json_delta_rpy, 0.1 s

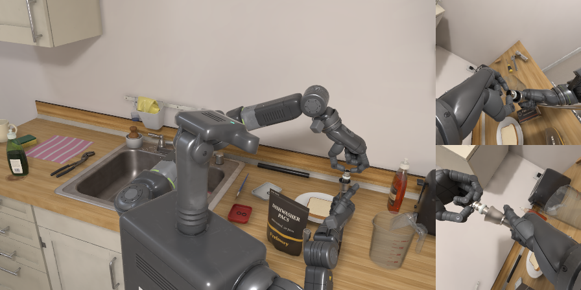R 517 -43 243, 55 79 27, 81 -58 7, 0, tips 64 96 78, 23 43 57, 5 42 52, -12 41 46, -28 39 50. L 493 -90 331, 6 -2 -100, -44 90 -4, 4, tips 17 -34 106, 18 -61 107, 6 -43 71, -9 -40 63, -21 -39 57. Base. Camera -418 -475 865, 64 62 -45, 70 -71 2

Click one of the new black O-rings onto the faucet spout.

{"left": {"position": {"x": -0.4, "y": -0.5, "z": -0.1}, "grip": 0.03}}
